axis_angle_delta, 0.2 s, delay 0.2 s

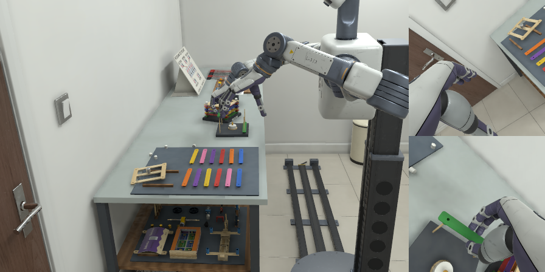R 583 -385 115, 0 -1 -100, 99 12 0, 15, tips 16 31 124, 24 62 125, 6 62 125, -10 41 63, -21 39 57. L 374 388 368, 0 0 -100, -100 0 0, 96, tips 15 12 123, 21 -106 124, 4 -106 125, -13 -107 122, -28 -104 102. Base. Camera 236 1556 761, 20 -91 -37, -98 -20 -6

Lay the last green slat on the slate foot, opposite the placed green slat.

right position: 0.0 0.0 -2.0; gripper: 0.1; thumb: 0.0 0.3 -0.1; index: 0.0 -0.1 0.0; middle: 0.0 -0.1 0.0; ring: 0.0 0.0 0.0; little: 0.0 0.0 0.1
left position: 0.0 0.0 0.0
base: 0.0 0.0 0.0
